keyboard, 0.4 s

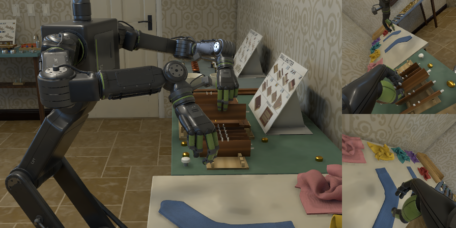R 73 433 1014, 0 100 0, 57 0 -82, 32, tips 15 24 124, 24 70 125, 6 70 125, -10 40 67, -21 39 59. L 179 440 1482, 0 100 0, 1 0 100, 4, tips 15 -39 124, 24 -57 125, 6 -58 125, -10 -42 56, -22 -42 51. Base. Camera 588, -1 30 95, 100 2 0

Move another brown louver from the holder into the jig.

L> f1 w93 x4
